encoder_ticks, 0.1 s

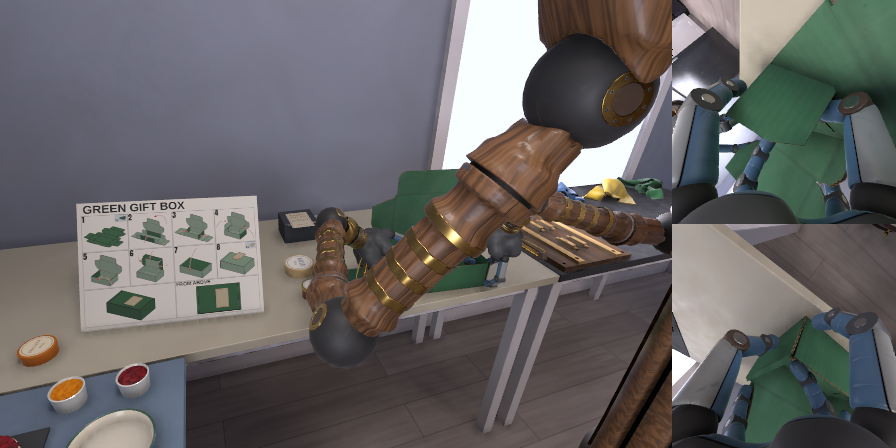R joints 59 39 -117 130 8 -104 -9, 498 -88 64, 43 -9 -90, 21 98 0, 30, tips 0 -23 179, 65 0 179, -1 27 171, -109 11 179. L joints 77 35 -94 97 88 -79 -78, 562 131 51, -5 -81 -58, 4 58 -82, 55, tips 0 45 176, 83 1 184, 0 -30 179, -101 -1 181. Torso joints 396. Base. Camera -239 662 632, 84 -32 -44, -34 -94 4
2718,2487,720,3526,2142,867,1941,30,0,-23,179,65,0,179,-1,27,171,-109,11,179,2924,2446,980,3150,3047,1153,1163,55,0,45,176,83,1,184,0,-30,179,-101,-1,181,396,0,0,2048

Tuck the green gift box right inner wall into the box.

2710,2478,706,3514,2102,859,1970,38,0,-23,179,65,0,179,-13,35,173,-103,24,179,2924,2442,981,3139,3052,1152,1151,68,0,57,179,75,1,185,0,-30,179,-97,-2,181,396,0,0,2048
